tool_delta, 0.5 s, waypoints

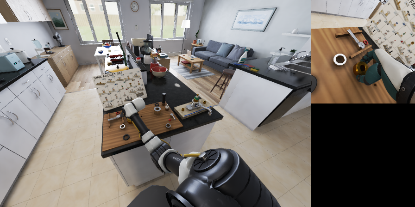R -190 591 541, 0 100 0, -73 0 68, 41, tips 15 17 124, 23 74 126, 6 73 125, -10 41 59, -21 40 53. Base. Head -42 38. Camera 624, 0 63 78, 100 0 0

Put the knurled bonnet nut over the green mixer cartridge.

R438467447499500489485t502529492i498484497m500487496r500502497l500502497 B500500500
